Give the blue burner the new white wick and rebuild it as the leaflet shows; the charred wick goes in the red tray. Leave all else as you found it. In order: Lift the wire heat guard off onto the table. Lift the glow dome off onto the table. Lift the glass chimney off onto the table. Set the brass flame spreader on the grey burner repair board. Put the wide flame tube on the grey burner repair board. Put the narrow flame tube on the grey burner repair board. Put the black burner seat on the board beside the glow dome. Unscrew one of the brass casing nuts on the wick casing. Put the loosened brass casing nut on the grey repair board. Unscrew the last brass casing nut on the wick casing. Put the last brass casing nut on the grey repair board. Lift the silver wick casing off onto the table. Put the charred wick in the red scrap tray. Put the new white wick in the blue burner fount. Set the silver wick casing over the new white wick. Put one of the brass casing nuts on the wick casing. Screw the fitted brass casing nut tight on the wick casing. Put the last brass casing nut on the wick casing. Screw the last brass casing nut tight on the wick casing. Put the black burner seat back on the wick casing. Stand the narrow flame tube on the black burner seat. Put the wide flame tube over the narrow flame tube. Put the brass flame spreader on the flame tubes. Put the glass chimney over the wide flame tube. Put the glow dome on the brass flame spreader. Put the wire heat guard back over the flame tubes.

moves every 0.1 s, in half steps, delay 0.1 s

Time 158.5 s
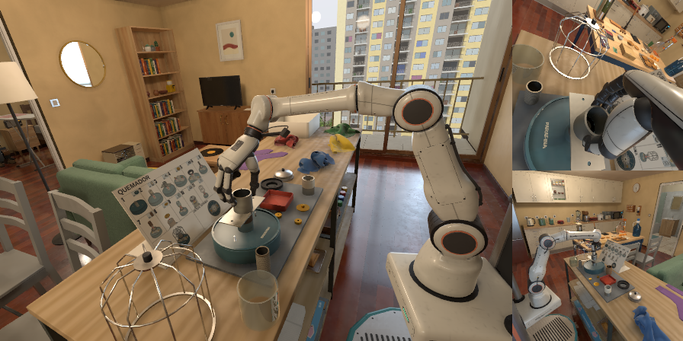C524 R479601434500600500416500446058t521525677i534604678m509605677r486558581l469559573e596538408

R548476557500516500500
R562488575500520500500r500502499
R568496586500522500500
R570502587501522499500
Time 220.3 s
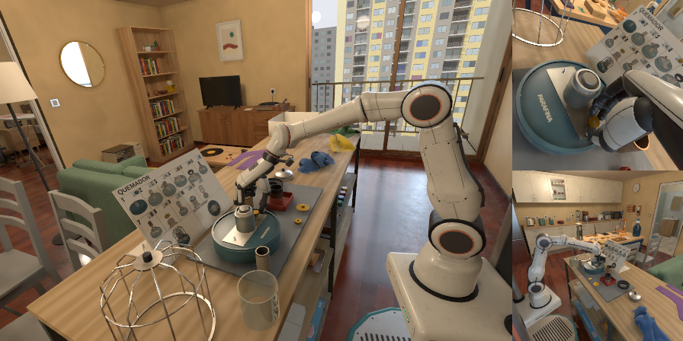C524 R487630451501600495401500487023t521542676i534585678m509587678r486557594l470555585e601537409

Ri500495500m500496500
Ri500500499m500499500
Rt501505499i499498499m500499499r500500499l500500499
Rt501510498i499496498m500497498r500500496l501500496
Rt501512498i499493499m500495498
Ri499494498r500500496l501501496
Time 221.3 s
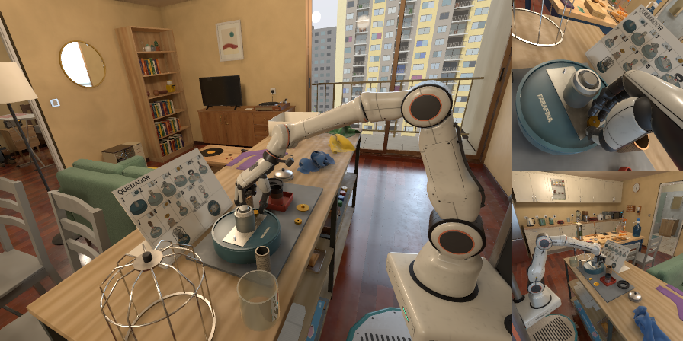C524 R487630451501600495401500487018t522544676i534583678m509584677r487557586l470557578e601537409

R503498500501540501500
R504498498501550501500t501511497r500501496l500501497
R504498498501550501500
R501498499503546500500
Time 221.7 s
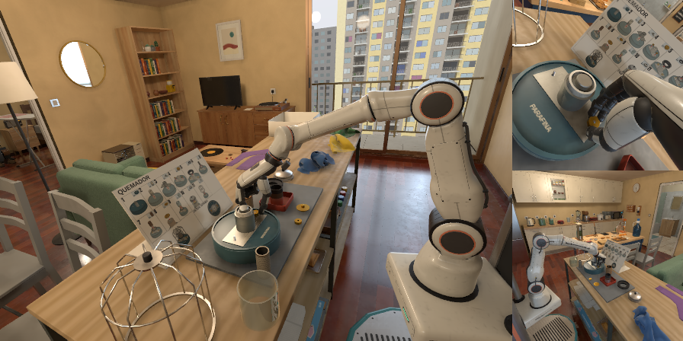C524 R488630451499600494401500516017t520545676i534582678m509584678r486558581l469558574e607535404

R501498499503542500500t503510498r499502499l500501499
R503498497503540500500
R503498497501540499500
R503498497500540500500i498493498r500502499
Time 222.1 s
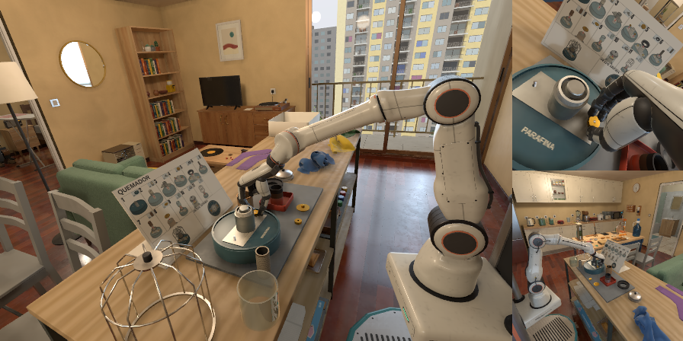C524 R488630451498600495410500543017t520545676i534582678m509584678r486560580l469559573e609534401

R503498497501542501500
R503498497503544500500
R500498497501544499500
R500498497501548499500
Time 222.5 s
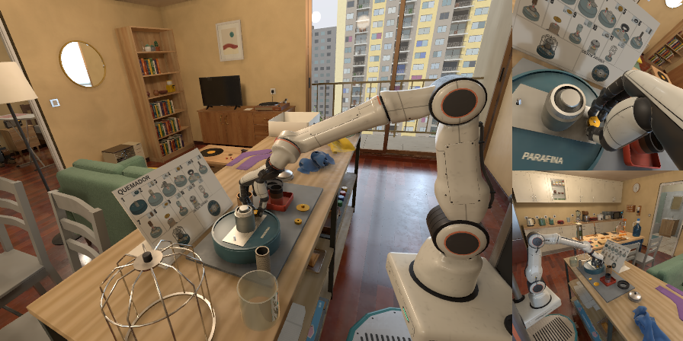C524 R488630451496600496431500572017t520545676i534583678m509584678r486561579l469559572e609534399

R500498497501558499500
R500498497501570499500
R500496497501556499500
R500498497501526499500t505510497
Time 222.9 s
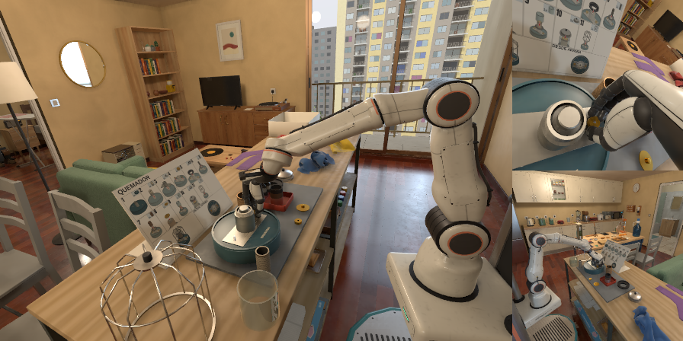C524 R488630451494600497463501593017t520545676i534582678m509584678r486561579l469559572e603535398

R501498499501506499500
hold
hold
Rt503504499i499497499m500497499
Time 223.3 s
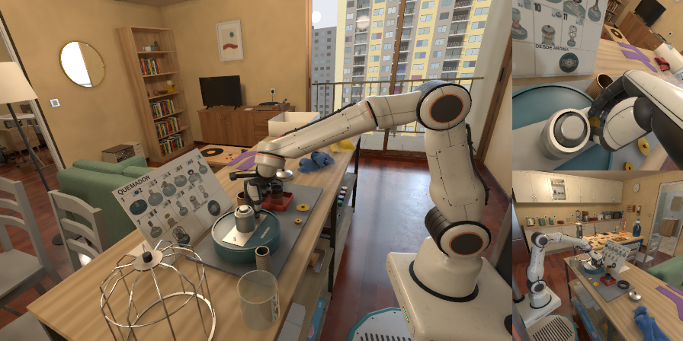C524 R488630451495600499474500597018t520545676i534582678m509585678r486561579l469559572e601536398

Rt500499500i500501500m500501500
R503498497
Rt500499500i500501500m500501500
Rt500498500i500502500m500501500
R503498500t500496500i500503499m500503499
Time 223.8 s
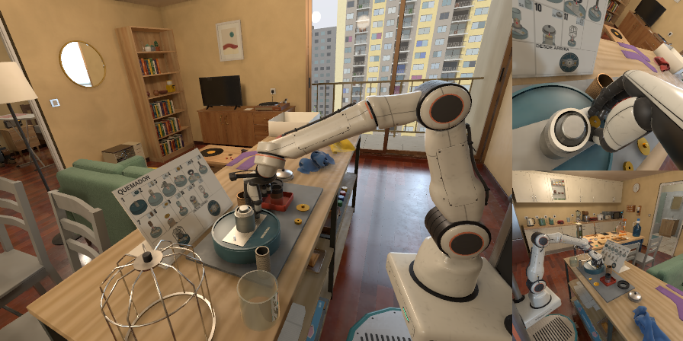C524 R488630451495600499474500597022t520543676i534585679m509587678r486561579l469559572e601536398

R503486500t501491500i500512499m500511499r500499502l500500503
R501466501i500515499m500512499r500497509l501497507
R504454501500498500500t501497501i499510500m500506500r500498506l500498504
R510456501500494500500i499502501r500496506l501498506
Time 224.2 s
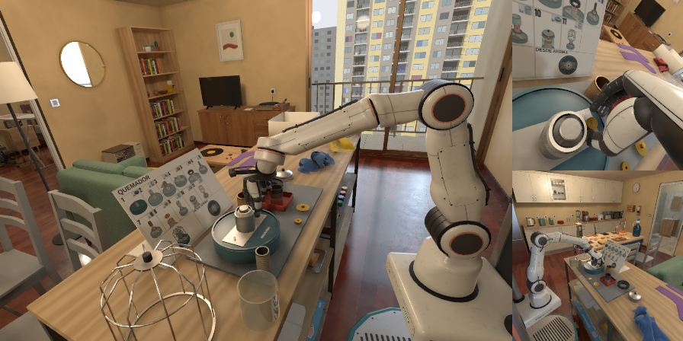C524 R488625451495600499474500596043t521535676i534599678m509599677r486558586l469557578e603535398

R523470502501486499500r500498505l501499506
R540486504500476497500i500498500r500498504l501499505
R551502506500468497500r500500503
R557510506500464500500r500501502l501500501
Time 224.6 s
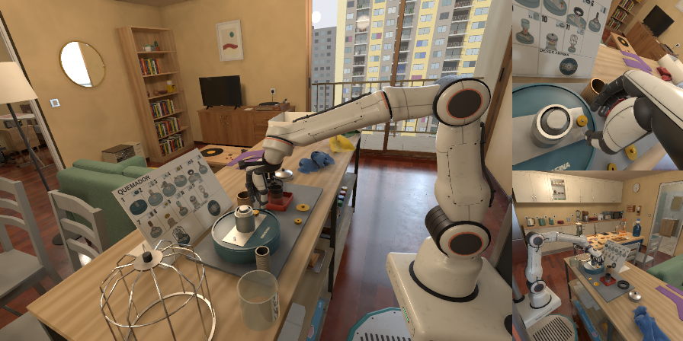C524 R495621451497600499458500591041t521536677i533597678m509598677r486556592l469556584e612533396

R558514504500462500500r500501502
R558514504501462499500m500499500
R558518504501462499500
R558522504500464497500
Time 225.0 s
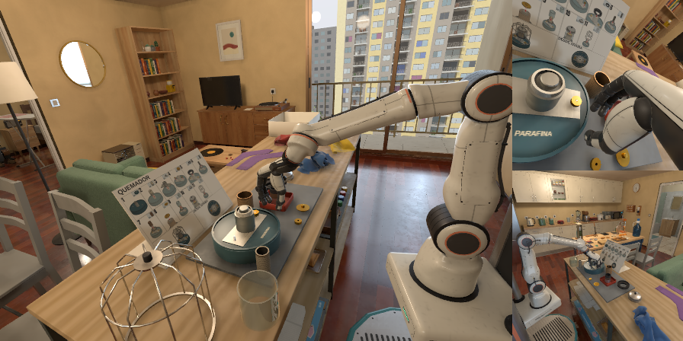C524 R507625452498600499433499574040t521536677i533597678m509597677r486557593l470556584e626532392

R557526506500464497500
R554530506500466500500
R553532504500468500500
R548536503501468499500
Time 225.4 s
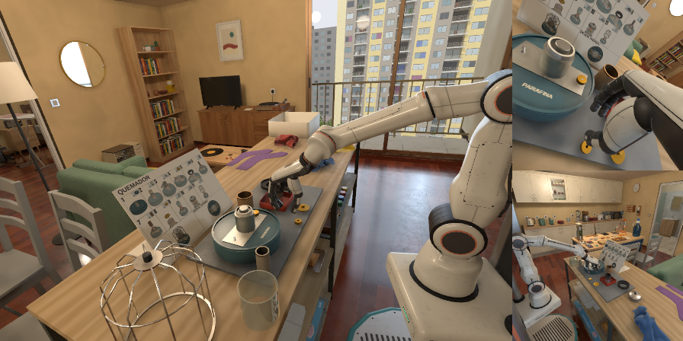C524 R519632453499600499416500554040t521536677i533597678m509597677r486557593l470556584e633532388

R543536504501472499500
R534530504499478499500
R524518503499484499500
R513508501
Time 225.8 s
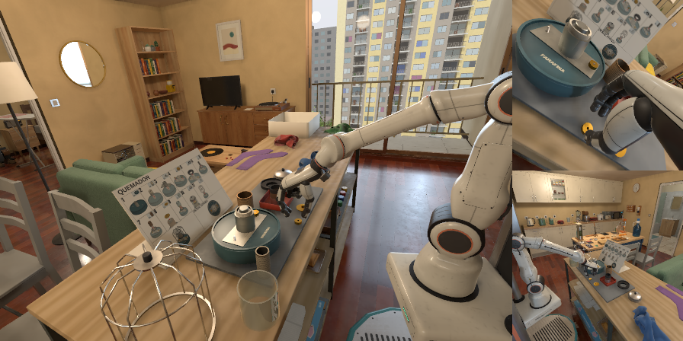C524 R526637453500600500408500540040t521536677i533597678m509597677r486557593l470556584e633532387

hold
R500500500
hold
hold
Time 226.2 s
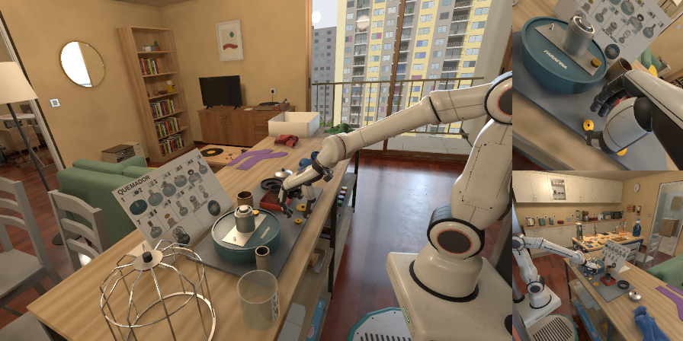C524 R527638453500600500408500538040t521536677i533597678m509597677r486557593l470556584e633532387

R500500500t501501500
R503508500t501506500i500495500m500496501
R503516500
R504524498t500505500i500495500m500495500
R503528500t500505500i500495500m500494500
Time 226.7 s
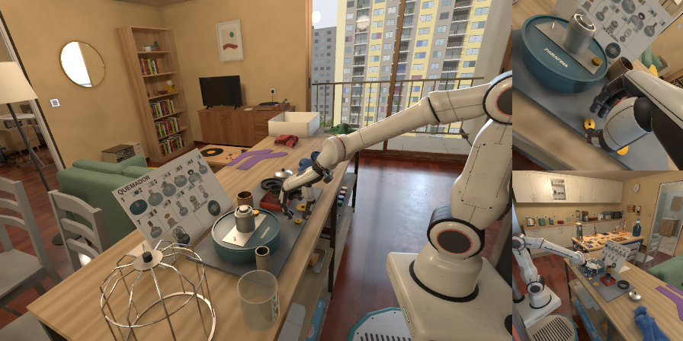C524 R527641453500600500408500538031t522541677i533593678m509593678r486557593l470556584e632532387

R501524499i500495500m500494500
R500518500t500505500i500495500m500494500
R500508500501500501500t499500500i500495500m500494500
Ri500495500m500499500
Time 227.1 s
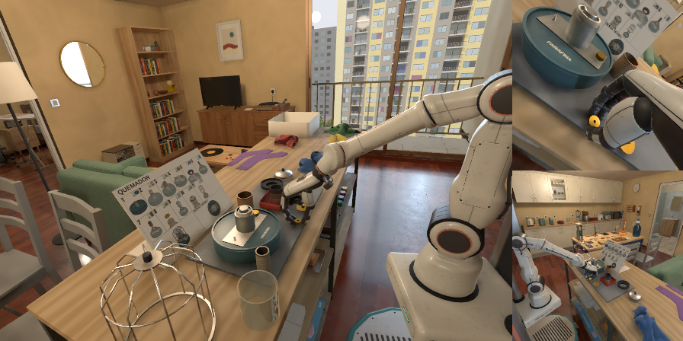C524 R527645453500600500408500538021t522544677i534586678m509587678r486557593l470556584e631532389

Ri500494500
Rt500505499i500499500m500497499
Rt501510498i499498499m499494498r500501498l500500498
Rt501515496i499496498m499492497r500500496l500500496
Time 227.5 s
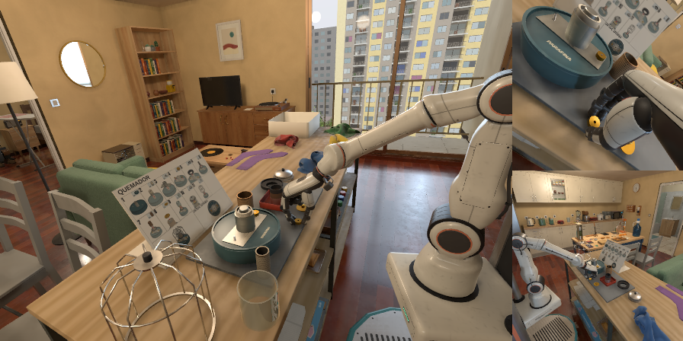C524 R527645453500600500408499538020t521544677i534584679m509586679r486557593l470556584e631532388

Rt501515496i499494498r500500496l501500496
Ri499493498m500492497r500500496l501501496
Rr500500496l501501497
Rr500501496l500501497
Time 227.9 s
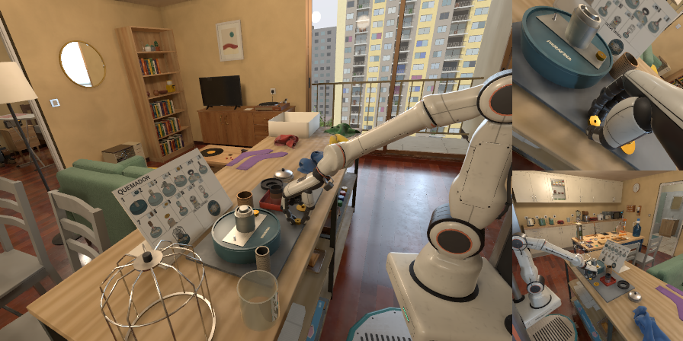C524 R527645453500600500408499538017t522546677i534584678m509585678r486557588l470557579e631532388

R503498500r500501496l500501497
R503486500
R499468499r499501496l500501497
R484448491500496500500
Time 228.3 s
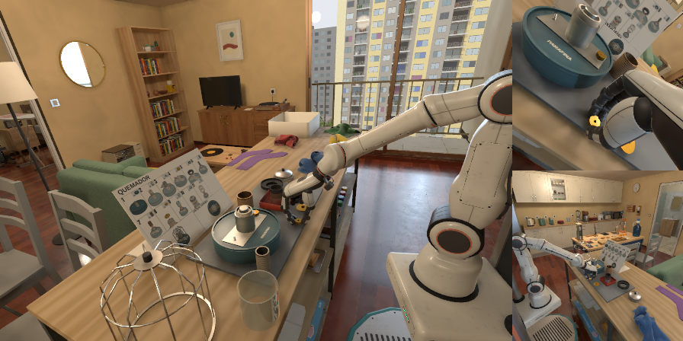C524 R528644453500600500408500538017t521545677i534583678m509585678r486558583l470558575e632532387

R468438479500492500500
R452434470500486500500r500502498l500501498
R440430462499484499500
R434430457499482499500
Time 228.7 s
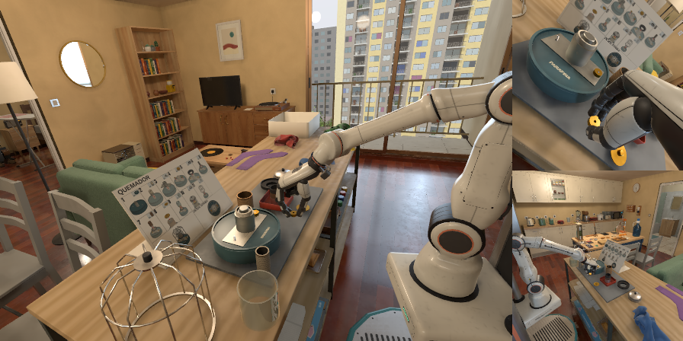C524 R520630448500600501405499531017t521545677i534583678m509585678r486559580l469559573e633532388

R433434455500482500500r499502499
R431436457499482501500
R431438457499482501500
R431442457499480501500
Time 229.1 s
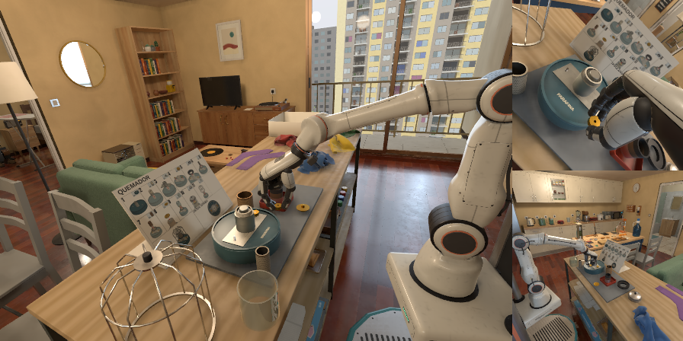C524 R505616439501600501402500519017t521545677i534583678m509585678r485561579l469560572e627532392

R430450455497480503500
R424466450497480503500
R419486446499478501500
R417506446499478501500
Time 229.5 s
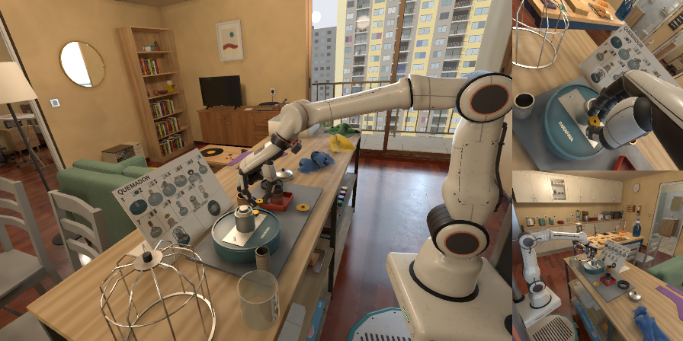C524 R489607429501600501400501503017t521545677i534583678m509585678r485561579l469560572e615533396

R420522449497478503500
R434540457497482503500
R453550468497488503500
R475546483497494503500
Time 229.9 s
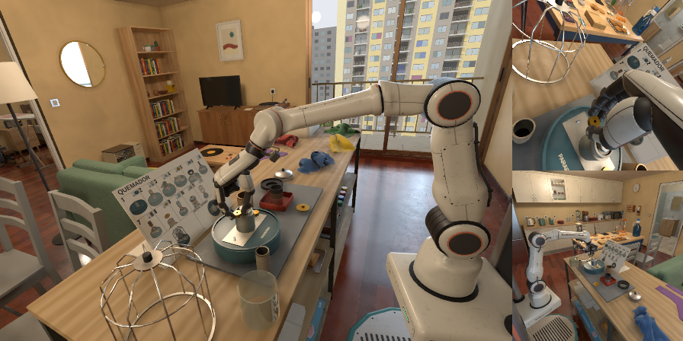C524 R474612419502600501401502489017t521545677i534583678m509585678r485561579l469560572e604535399

R493536496499498504500
R503520503
hold
hold
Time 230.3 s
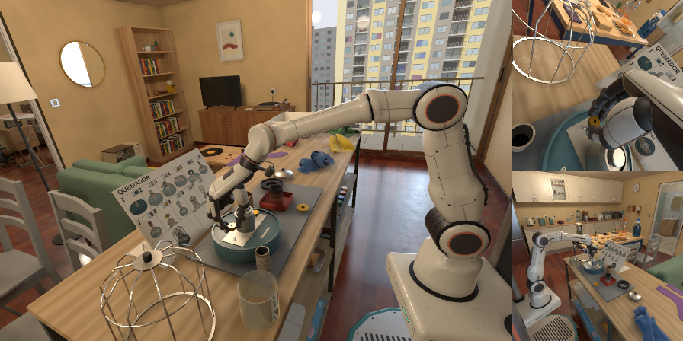C524 R470620417500600500401501486017t521545677i534583678m509585678r485561579l469560572e600536400

hold
hold
hold
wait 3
R504514501500500503500
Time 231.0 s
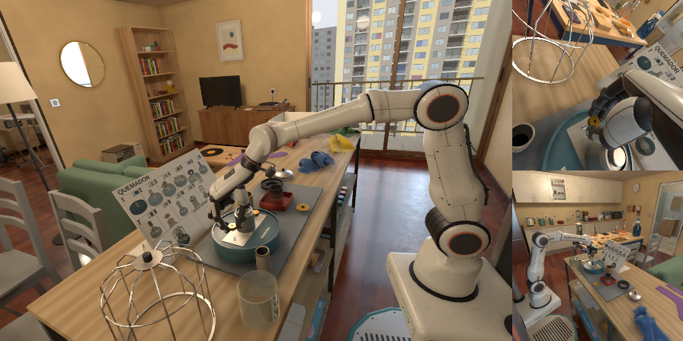C524 R470620417500600500401500487017t521545677i534583678m509585678r485561579l469560572e600536400

R506528503
R506530503500500503500t502514496i498493497
R504520501
R503514500
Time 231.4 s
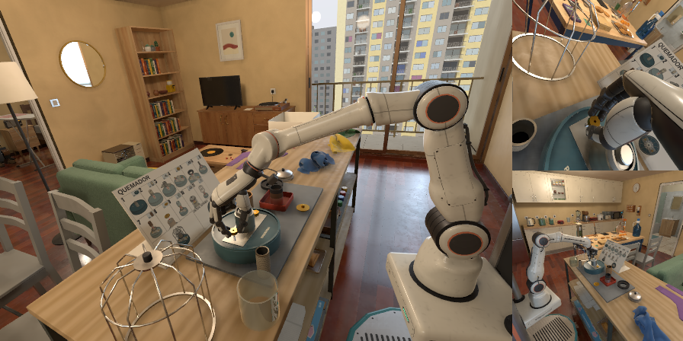C524 R471626417498600500401498487017t522545677i533583678m509585678r485561579l469560572e600536400

R503510500
R503510500
R503510500
R501510499
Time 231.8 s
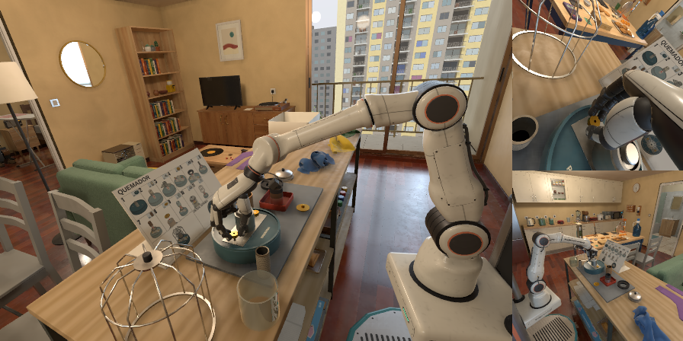C524 R471628417498600500401498487017t522545677i533583678m509585678r485561579l469560572e600536400

R500508500
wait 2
R503500500t501511497i499495498m500495498
Rt500504499i500498499m500498499
R503498500t500499500i500501500m500501500
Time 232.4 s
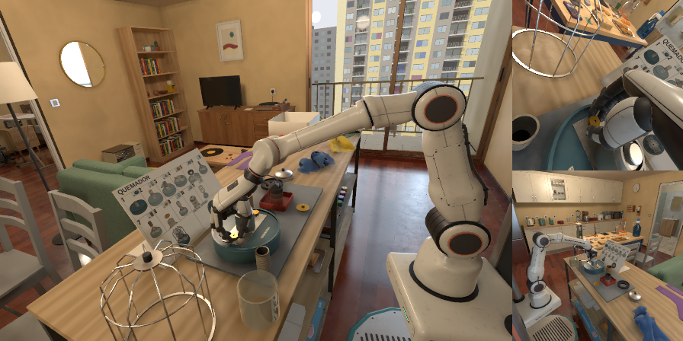C524 R471630417498600500401498487019t522544677i534584678m509586679r485561579l469560572e599536400

Rt500499500i500501500m500501500
R503498500501502501500t500498500i500502500m500501500
R500498500503506503500t500498500i500502500m500502500
R499496499504508504500t500494500i500506500m500507500r500499502l500499502
R497496500507512504500t500490500i500512500m500512499
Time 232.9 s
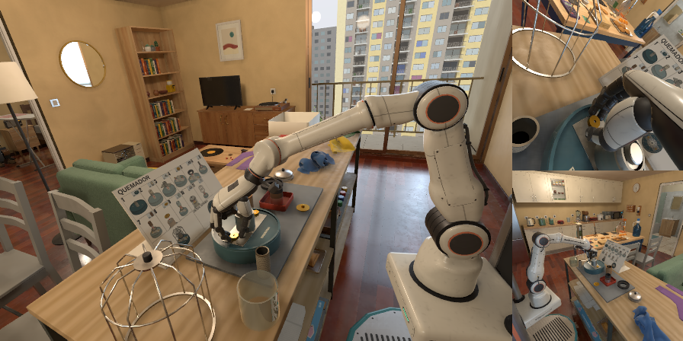C524 R470630417497600502401497490024t522542677i534587678m509588679r485561579l469560572e600536399

R496494499509514505500t500487499i500515500m500515499r500497508l501497507
R496494499509514505500t500487500i500516500m500515500r500498506l502496506
R496494499510516507500t500492500m500509500r501496506l501498507
R494494497510516507500r501498505l501500505
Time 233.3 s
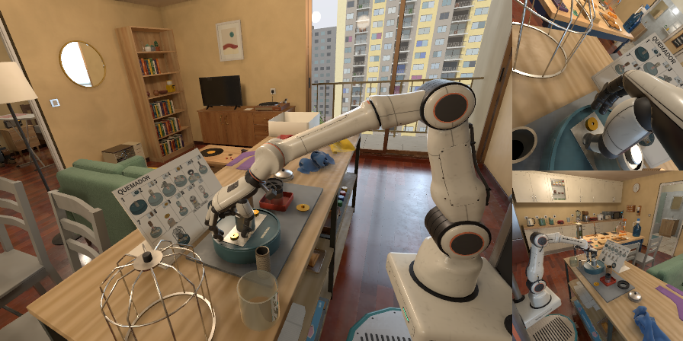C524 R469629418494599509400493502060t521526677i534607678m509607678r486557588l469555580e603535397

R494494497512516505500r500500503
R494494497510514504500r500500502l501500502
R496494499510512504500r500501502l500500502
R497494500507510504500r500501502
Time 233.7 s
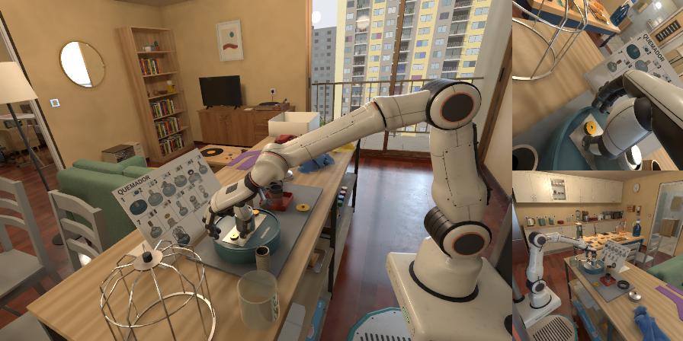C524 R467628418492598517401490512062t521525677i534608678m509608678r486556592l470556584e603535395

Rr499501502
hold
Rr500500501
hold
R499498499
R481498483
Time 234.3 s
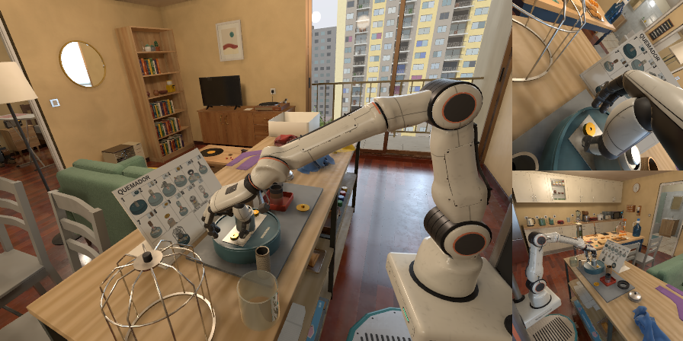C524 R467628418491598518402489514062t521525677i534608678m509608678r486557594l469556585e603535395

R460498472
R443500489
R439500517t500507499
R464500546501500501500t497509499
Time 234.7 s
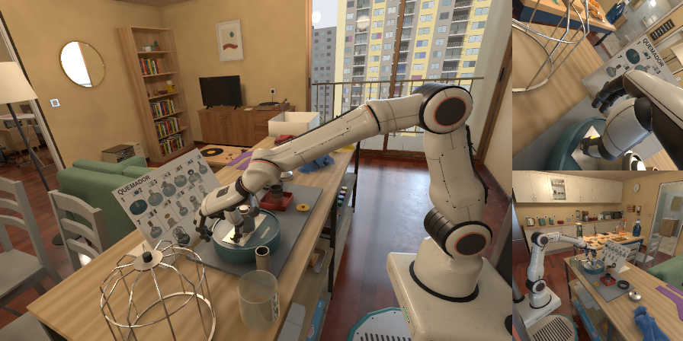C524 R458628414492598518402489514067t526520677i534608678m509608678r486557594l469556585e593538395

R499498558t494506499
R537496539t498501500
R563496514t500498500
R560498481t501497501
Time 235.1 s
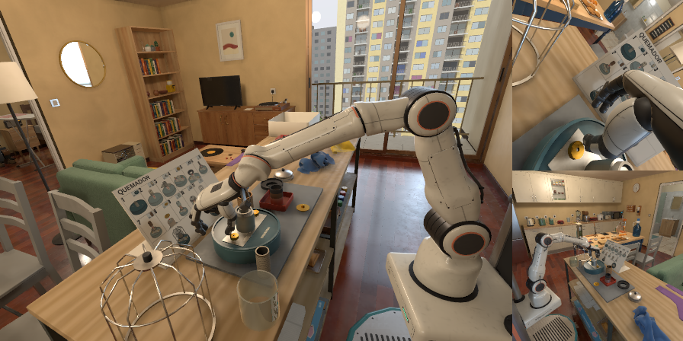C524 R459628423492598519402489514059t520528676i534608678m509608678r486557594l469556585e598537397

R542500460t502495501
R502502450
R467502456t505498500
R443500486t503501500
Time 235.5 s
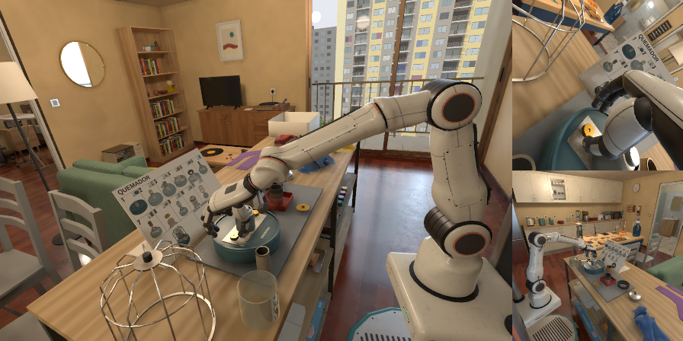C524 R465628417491598519402488514065t520522677i534608678m509608678r486557594l469556585e602535395

R437500516t503506500
R460500545t498509500
R496500555t494508500
R537498542t493503500
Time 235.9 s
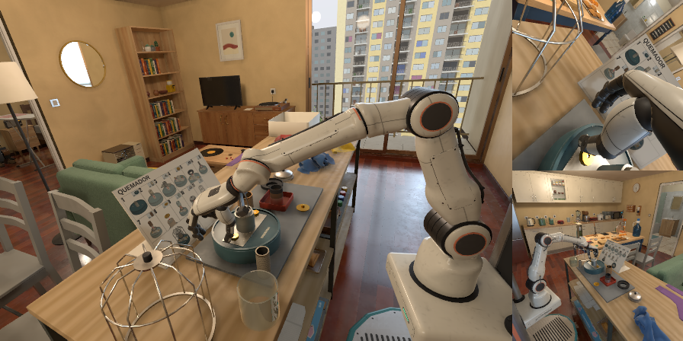C524 R454628420493598519402490515061t525526677i534608678m509608678r486557594l469556585e592539397

R563496517t497500500
R560498481
R540502458t501494500
R499502450t502496500
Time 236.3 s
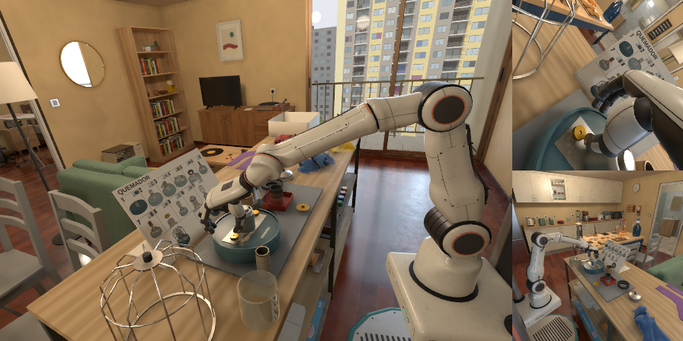C524 R464628422491598519402488514059t519528677i534608678m509608678r486557594l469556585e601536396

R465500458t504498500
R443498486t503501500
R436500515t504507500
R458500543t499512499
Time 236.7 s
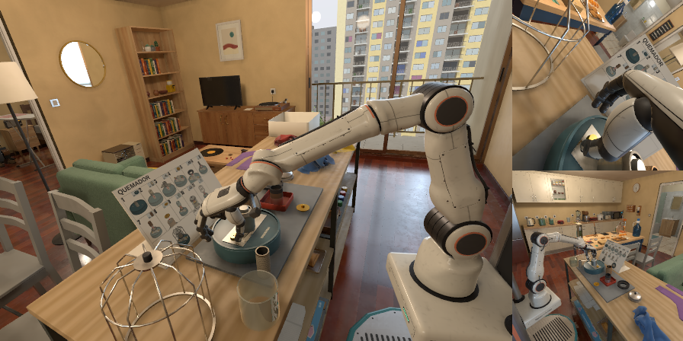C524 R458628414492598519402489515072t526515677i534608678m509608678r486557594l469556585e593538395

R496500558t494510499
R536496544t493504499
R562496515t498499500
R560496481t500497501
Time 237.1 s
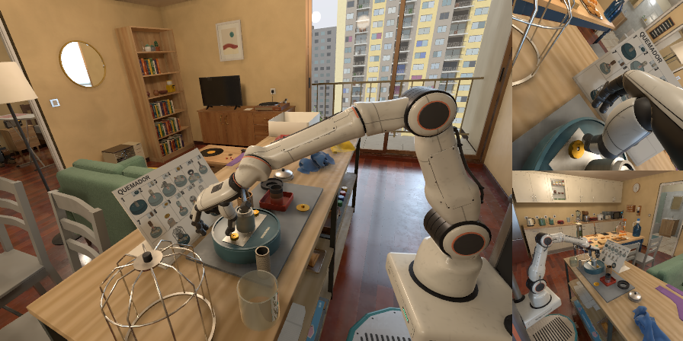C524 R458628423492598519402489515058t521528676i534608678m509608678r486557594l469556585e594538397

R542502457t502493501
R500502449t503496501
R464500459
R440498489
